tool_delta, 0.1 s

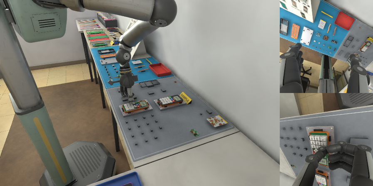R -52 520 692, 12 94 -31, -33 33 88, 0, tips 0 7 142, 23 11 108, 0 11 108, -23 11 108. L -59 128 1160, 0 100 0, 65 0 -76, 126, tips 0 76 145, 23 -74 147, 0 -74 147, -23 -74 147. Base. Camera 557, 0 56 83, 100 0 0

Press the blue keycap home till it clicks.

R497493490496501500509t500476509i500500500m500500500r500500500 L500501500 B500500500
